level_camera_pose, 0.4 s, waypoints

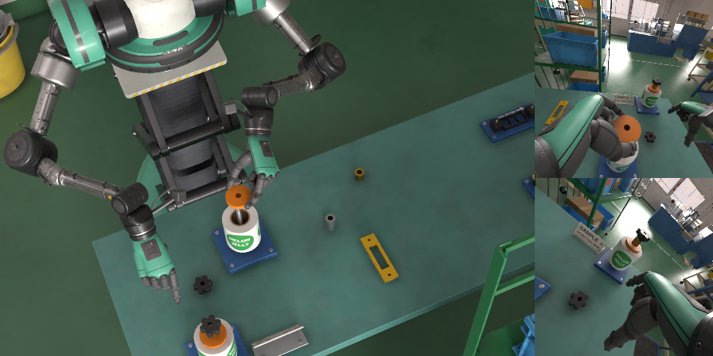R -336 1703 908, 0 100 0, 40 0 -91, 73, tips 15 -13 123, 16 106 123, 6 44 74, -10 40 66, -22 39 60. L -168 1600 1059, -56 71 -43, -62 0 79, 33, tips 15 -15 124, 15 -79 125, 6 -45 63, -10 -42 56, -22 -41 51. Base. Camera 1813, -5 82 57, 100 7 0
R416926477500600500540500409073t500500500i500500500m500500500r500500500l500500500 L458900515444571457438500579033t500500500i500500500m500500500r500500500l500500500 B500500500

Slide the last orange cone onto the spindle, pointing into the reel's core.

R416926477500600500541500409072t500501501l500499501 L457901514444571456438500579017t501485498i501515498
